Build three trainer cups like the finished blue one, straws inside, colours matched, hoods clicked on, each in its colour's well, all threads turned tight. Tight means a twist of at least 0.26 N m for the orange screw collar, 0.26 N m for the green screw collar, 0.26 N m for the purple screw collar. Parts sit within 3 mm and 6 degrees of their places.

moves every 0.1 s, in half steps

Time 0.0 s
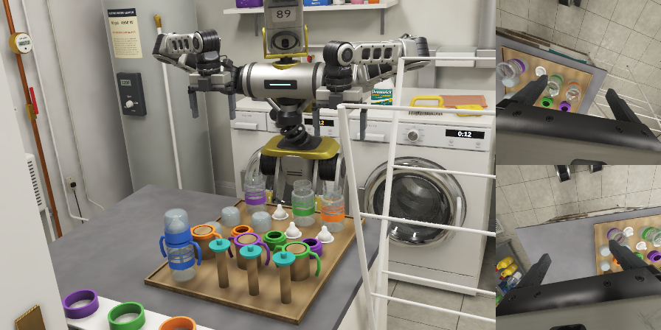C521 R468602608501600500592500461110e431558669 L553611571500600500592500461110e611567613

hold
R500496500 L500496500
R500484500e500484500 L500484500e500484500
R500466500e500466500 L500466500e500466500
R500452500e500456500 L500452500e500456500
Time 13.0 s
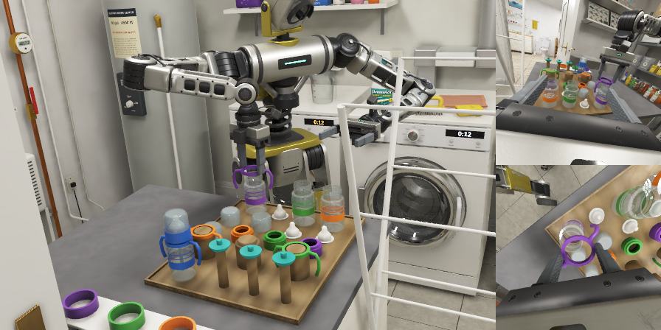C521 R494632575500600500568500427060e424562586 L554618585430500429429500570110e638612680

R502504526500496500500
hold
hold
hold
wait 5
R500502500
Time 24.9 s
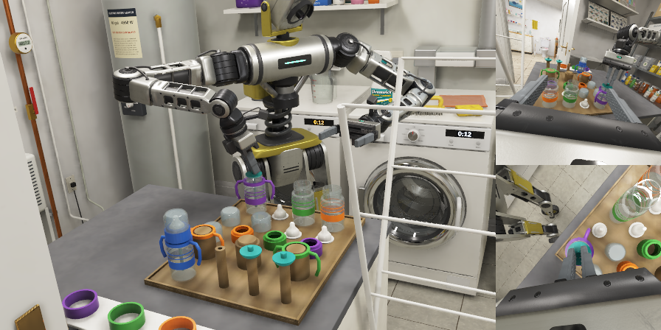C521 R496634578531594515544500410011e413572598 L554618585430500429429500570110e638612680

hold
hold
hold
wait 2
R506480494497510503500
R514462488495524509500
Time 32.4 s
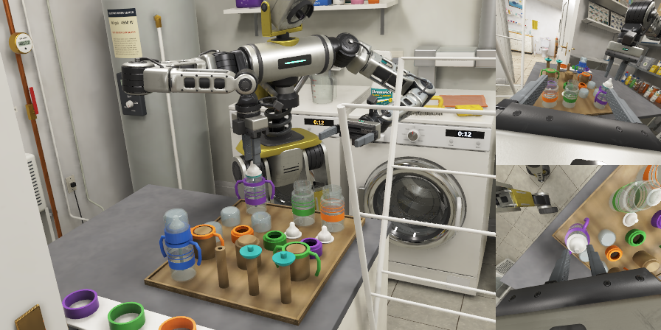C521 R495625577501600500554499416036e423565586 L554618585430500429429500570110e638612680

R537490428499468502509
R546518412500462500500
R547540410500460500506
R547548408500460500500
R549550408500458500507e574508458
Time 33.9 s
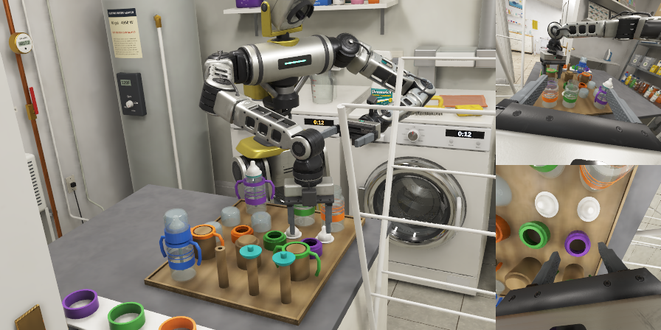C521 R527651517500600500600500493072e476577565 L554618585430500429429500570110e638612680

R499502497
hold
hold
hold
hold
R498514499
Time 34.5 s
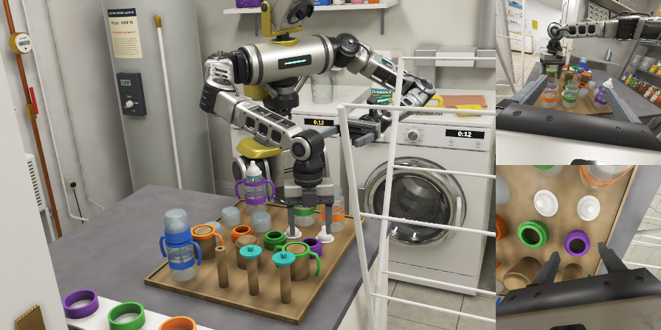C521 R527652517501600500600499493072e476577565 L554618585430500429429500570110e638612680

R496530499
R496540499
R498540499
R500536500
R500530500
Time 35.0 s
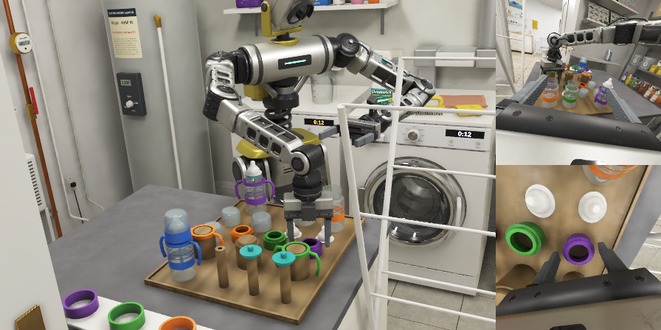C521 R526661517500600500600500493072e478582566 L554618585430500429429500570110e638612680

R500516500
R500506500
hold
hold
R500500500500502500460
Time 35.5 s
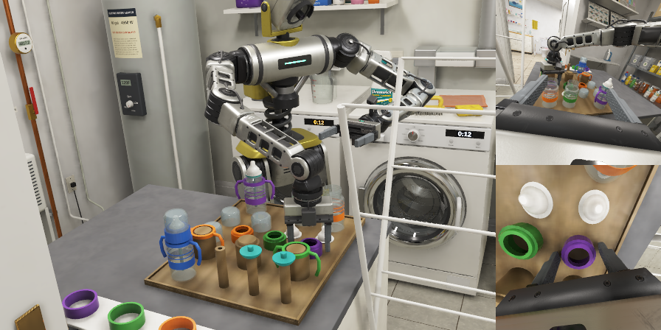C521 R526663516500600500600499493071e479584566 L554618585430500429429500570110e638612680

R500500500500502500460
R500500500500500500460
R500500500500500500490
R500500500500500500490
R500498500500500500490
hold
R500500500
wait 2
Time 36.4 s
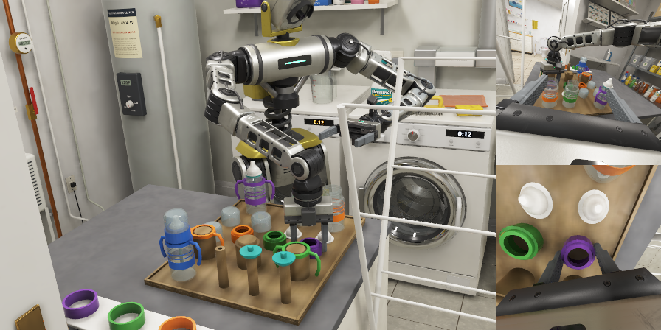C521 R526663516500600500600500492057e479584566 L554618585430500429429500570110e638612680

hold
R498478508501496503500
R492456519501488503500
R477442541500476500500e434450496
R465440565500462500500e414442501
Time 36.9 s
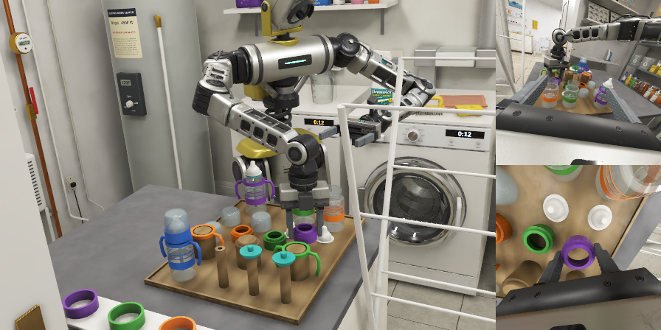C521 R524655521500600500600500502057e472577565 L554618585430500429429500570110e638612680

R459434579502454501500
R456432587502450501500
R454430586502448501500
R454430588502448501500
R456430587504448501500
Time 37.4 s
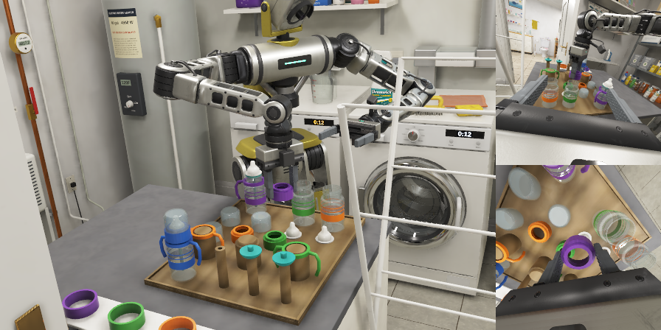C521 R511635546500600499586500550057e447566571 L554618585430500429429500570110e638612680

R456430587504448501500
R456432587502448501500
R454438588501448503500e439484540
R453460590501448503500e443492541
R457484585502450501500e448504540
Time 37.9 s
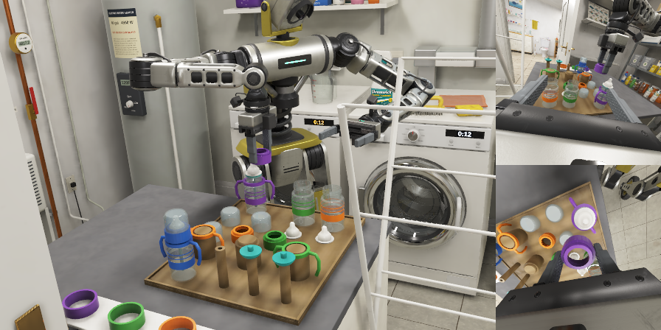C521 R499621569500600499553501585057e430561581 L554618585430500429429500570110e638612680

R464500568502460501500
R474504549502472501500
R488504526502484501500
hold
hold
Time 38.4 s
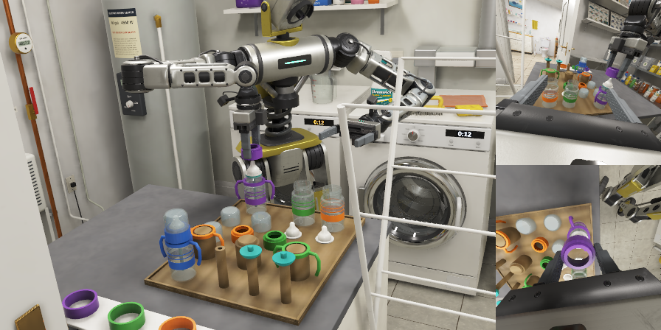C521 R494621578500600500537500593057e423564586 L554618585430500429429500570110e638612680

hold
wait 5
R499522502
R499544504
R499552502
R500544500
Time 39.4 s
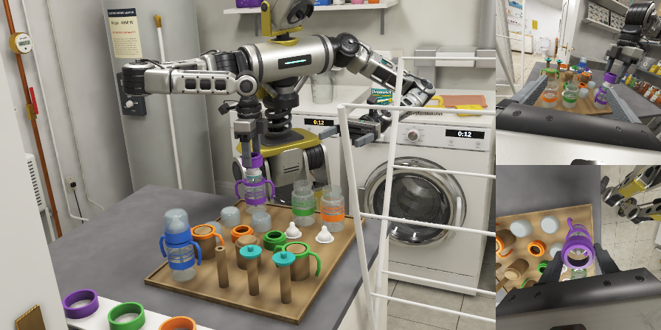C521 R494629578500600500537500593057e423566586 L554618585430500429429500570110e638612680

R500526500
hold
hold
hold
R500502500
R502506501
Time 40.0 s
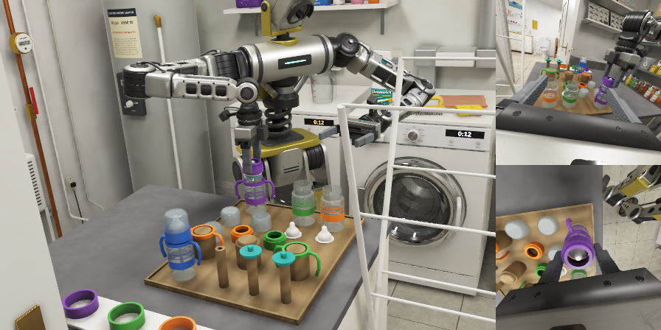C521 R494632578500600500537500593057e423567586 L554618585430500429429500570110e638612680

R502508501
R500508500
R500510500
R500510500500502500500
R500510500
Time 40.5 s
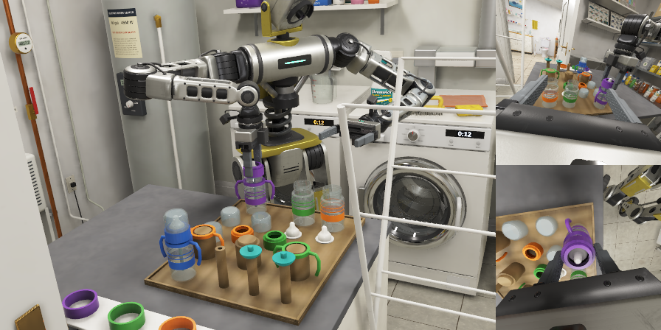C521 R495634578500600500538500593057e424568585 L554618585430500429429500570110e638612680

R500510500
R500508500
hold
hold
hold
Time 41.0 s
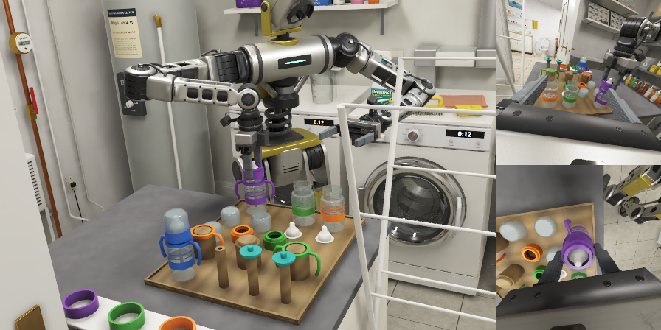C521 R495636578500600500538500592057e424568585 L554618585430500429429500570110e638612680

R500500500500510500500
R500502500500532500500
R500504500500556500500
R500504500500578500500
R501504498497590501500
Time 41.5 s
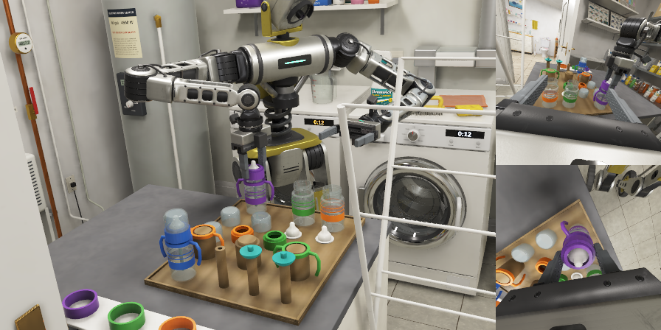C521 R495636579500600501576500565057e424569585 L554618585430500429429500570110e638612680

R499504497497594501500
R499506497499594502500
R499506497500596500500
R499506497497596501500
R498506499497596501500
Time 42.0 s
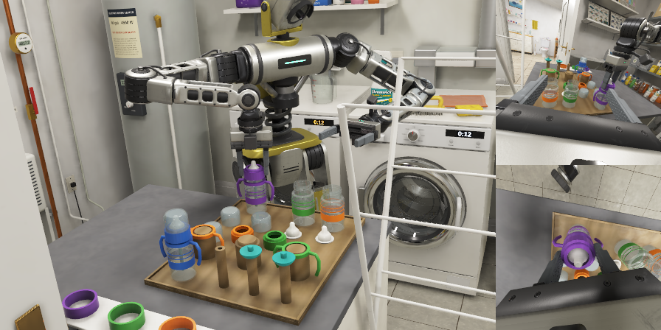C521 R495636578500600500599501483057e424570585 L554618586430500429429500570110e638612680

R499506497498594499500
R499506497500594500500
R501506498500596500500
R501504498499596502500
R498506499499594502500
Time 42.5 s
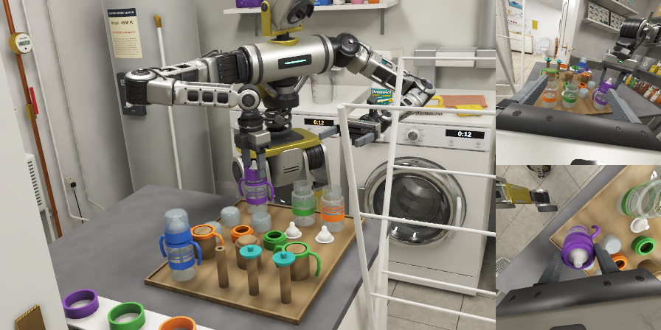C521 R495637578500600500557500418057e424571585 L554618585430500429429500570110e638612680

R498506499499594502500
R498506499499596502500
R498506499500596500500
R498506499500596500500
R498504499499596502500
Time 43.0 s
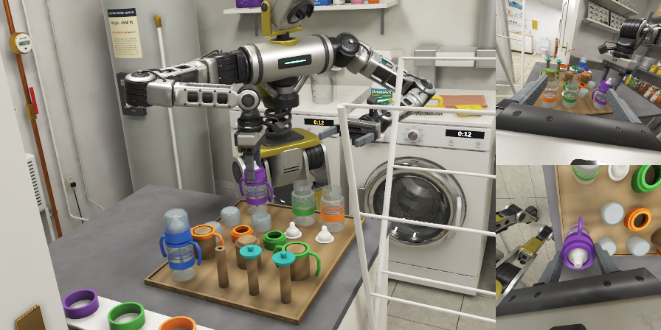C521 R495637578500600500465500406057e424573585 L554618585430500429429500570110e638612680

R497506501499594502500
R499506502500594500500
R498506499500596500500
R498506499500596500500
R498504499500596500500
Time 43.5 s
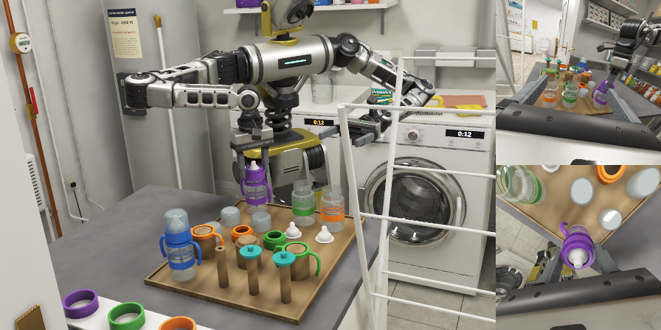C521 R495637578500600500405500468057e423574585 L554618585430500429429500570110e638612680

R498506499499594502500
R500506500499594502500
R500506500498596499500
R500506500498596499500
R500506500500594500500
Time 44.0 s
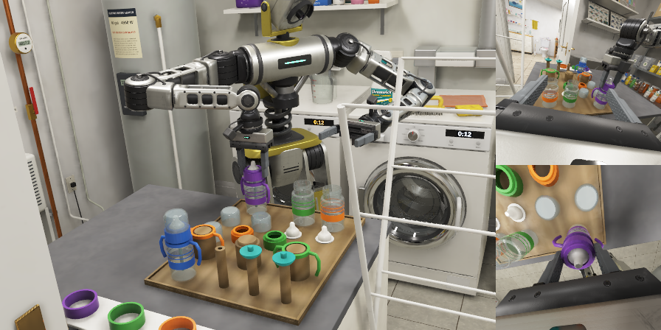C521 R495637578500600500415500552057e423575585 L554618585430500429429500570110e638612680

R500506500499594502500
R500506500499596502500
R500506500500584500500
R498508499500566500512
R498506499500542500500
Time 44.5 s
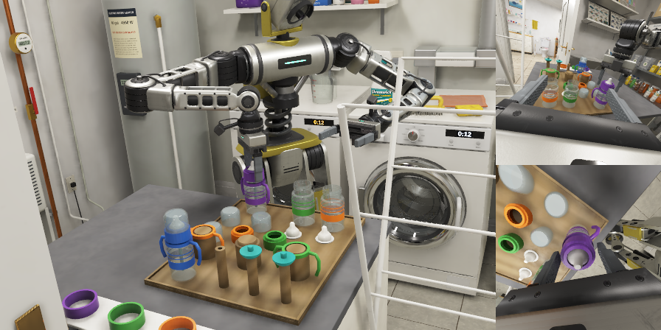C521 R494638578500600500472500596069e423576585 L554618585430500429429500570110e638612680

R500502500500518500500
R502494501500490500500
R500490500500466500500
R500490500500442500500
R500494500500422500500
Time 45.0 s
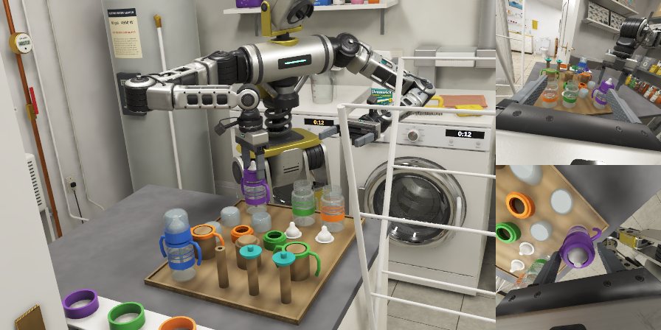C521 R495636578500600500447500585069e423576585 L554618585430500429429500570110e638612680

R500498500500410500500
R500500500500406500500
R500500500500406500500
R500500500500408500500
R500500500500408500500
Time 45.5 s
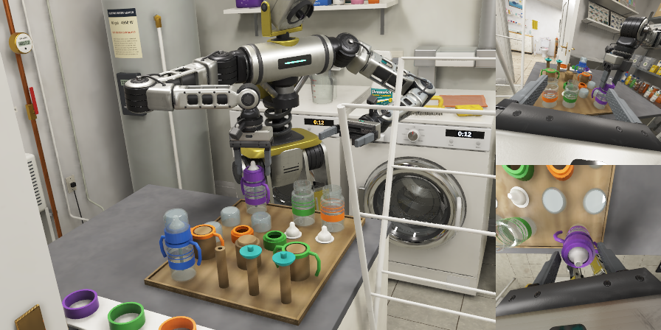C521 R495636578500600500401500515069e423576586 L554618585430500429429500570110e638612680

R500500500500408500500
R500500500500406500500
R500500500500406500500
R500500500502408501500
R500500500502408501500
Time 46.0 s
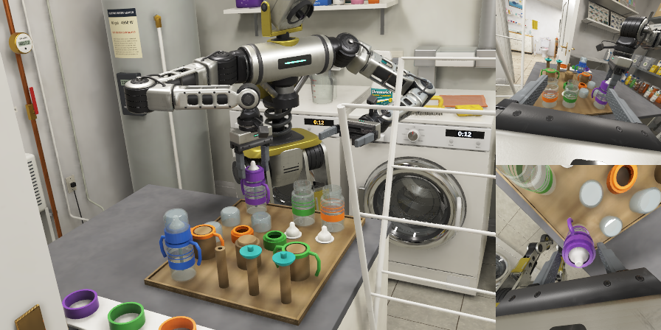C521 R495636578499600500425500434069e423577586 L554618585430500429429500570110e638612680

R500500500500406500500
R500500500500406500500
R500500500500408500500
R500500500500408500500
R500500500500406500500
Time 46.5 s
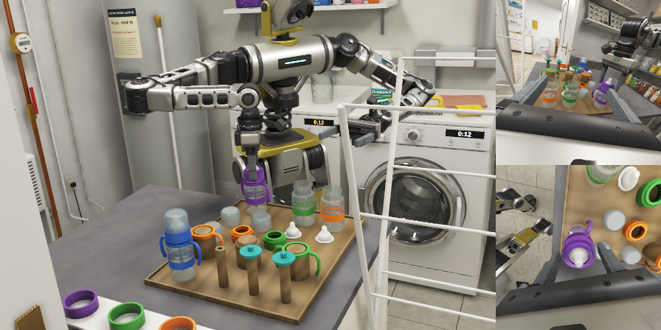C521 R495636578499600500502500400069e423577586 L554618585430500429429500570110e638612680

R500500500502406501500
R500500500502408501500
R500502500500408500500
R500500500500408500500
R500500500500406500500
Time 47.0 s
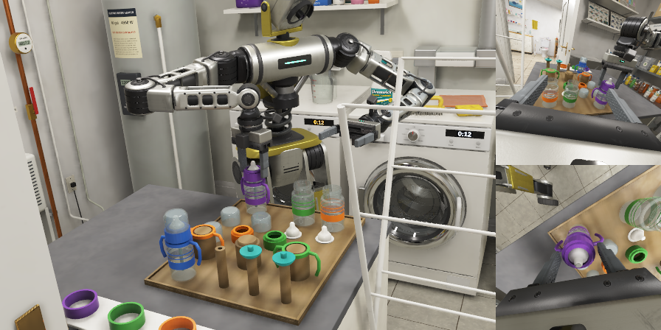C521 R495636578499600500577500436069e423578586 L554618585430500429429500570110e638612680

R500500500502406501500
R500500500502408501500
R500500500500408500500
R500500500500406500500
R500500500500406500500
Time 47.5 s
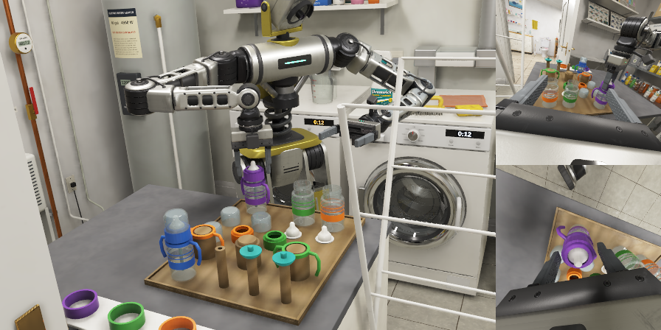C521 R495636578499600500600501509069e423578586 L554618585430500429429500570110e638612680

R500500500502408501500
R500500500502408501500
R500500500500408500500
R500500500500408500500
R500500500500420500500
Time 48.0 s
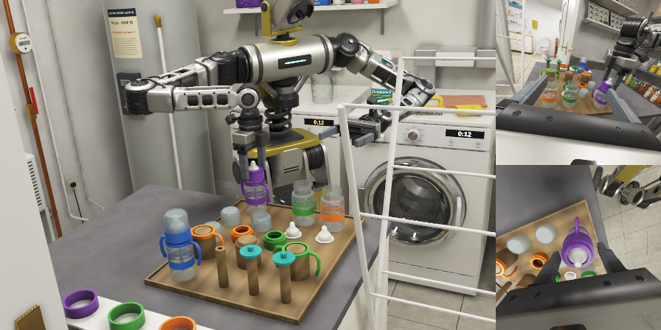C521 R495636578499600500551500586069e423578586 L554618585430500429429500570110e638612680

R500500500500438500460
R500500500500464500460
R500500500500486500460
R500502500500498500490
R500504500500502500490
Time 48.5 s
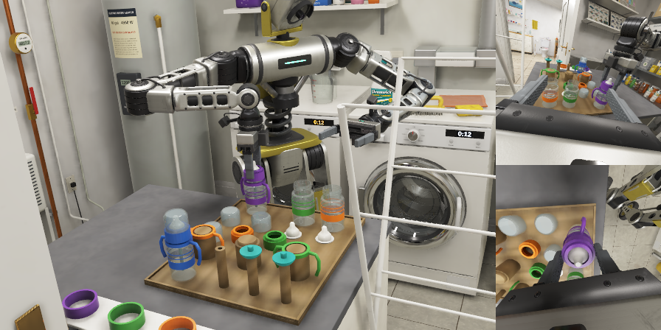C521 R495636578500600500531500595057e423578586 L554618585430500429429500570110e638612680

R500506500500502500490
R500508500
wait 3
R500506500500508500500
R500506500500528500500
R500508500500552500500
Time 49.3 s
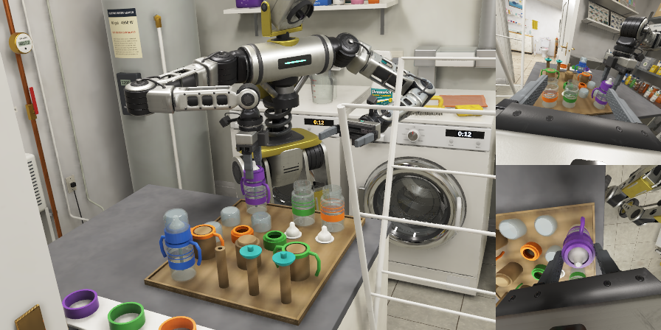C521 R495636578500600500535500594057e423579586 L554618585430500429429500570110e638612680

R500508500500574500500
R500506500500588500500
R500506500500594500500
R499508502500596500500
R499506502500596500500
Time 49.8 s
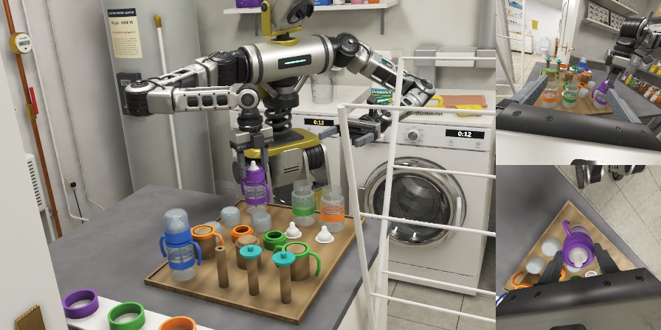C521 R495636578500600500592500538057e423579586 L554618585430500429429500570110e638612680

R500506500500596500500
R500508500500596500500
R500506500499596502500
R500506500499594502500
R500506500500594500500
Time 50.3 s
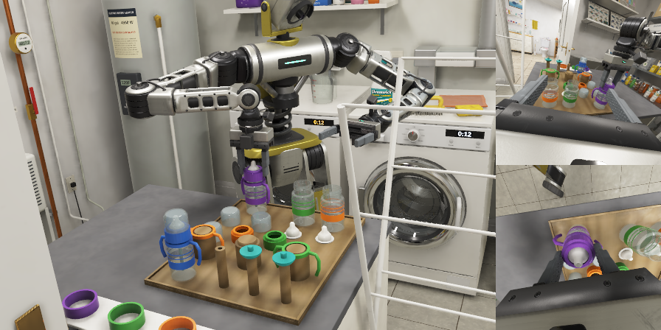C521 R495636578499600500589501454057e423581586 L554618585430500429429500570110e638612680

R500508500500596500500
R500508500500596500500
R500506500500596500500
R500506500500596500500
R500508500499596502500
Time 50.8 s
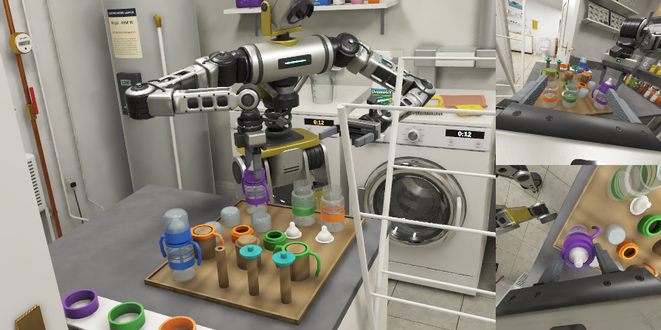C521 R495636578500600500522500403057e423581586 L554618585430500429429500570110e638612680

R498508499499596502500
R498506499500596500500
R498506499500596500500
R500506500499594502500
R500506500499594502500
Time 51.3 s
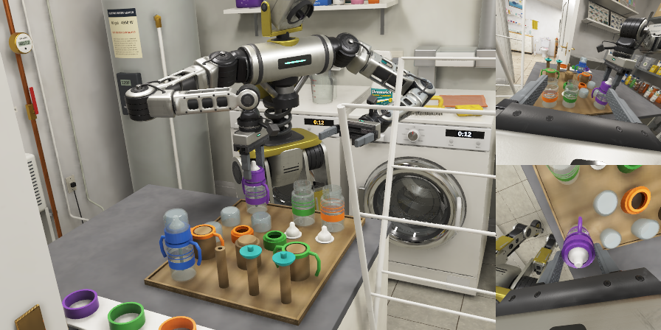C521 R495636578500600500440500420057e423583586 L554618585430500429429500570110e638612680

R498506499499596502500
R498508499500596500500
R498508499500596500500
R498506499499596502500
R499506497499596502500
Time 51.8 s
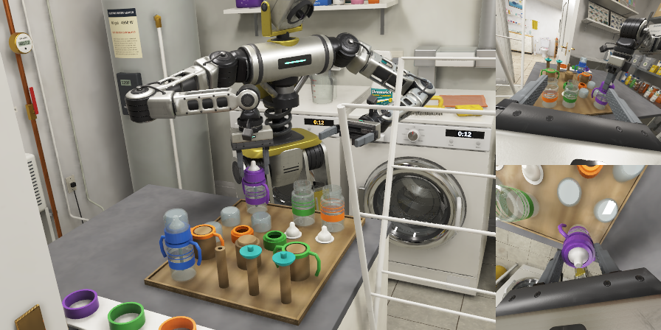C521 R495637578500600500400500494057e423584586 L554618586430500429429500570110e638612680

R499508497500596500500
R498506499500596500500
R498506499499596502500
R498508499499596502500
R498508499500596500500
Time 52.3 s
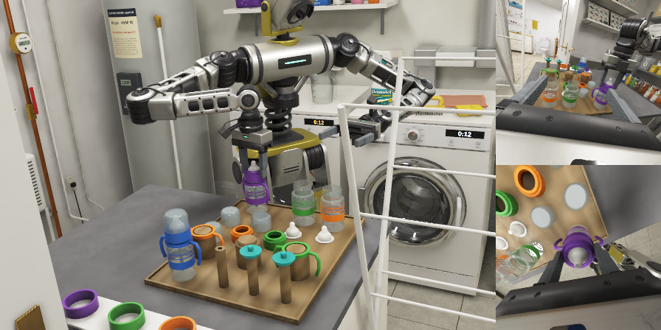C521 R495637578500600500431500573057e423585587 L554618585430500429429500570110e638612680

R498506499500586500500
R498506499499570502500
R498506499499546502512
R498506499500522500500
hold
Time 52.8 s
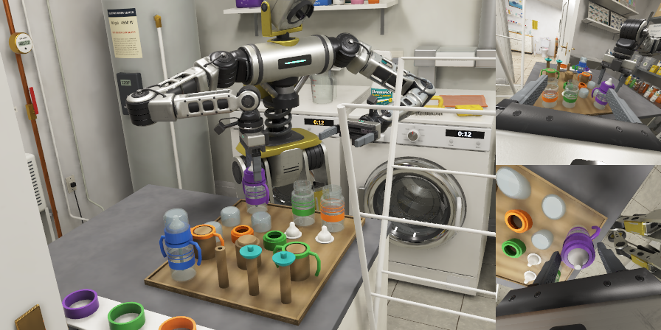C521 R495637578500600500477500597069e423586587 L554618585430500429429500570110e638612680

R500498500
R500496500
hold
hold
hold
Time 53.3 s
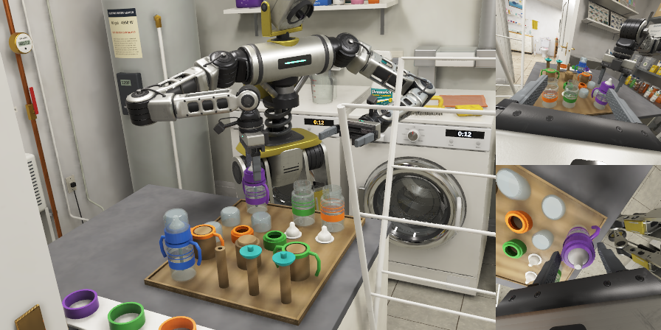C521 R495637578500600500478500597069e423585587 L554618585430500429429500570110e638612680

R501476498500498500500
R500452494500490500500
R503438478500464500500
R506438460500438500500
R508466448500422500500
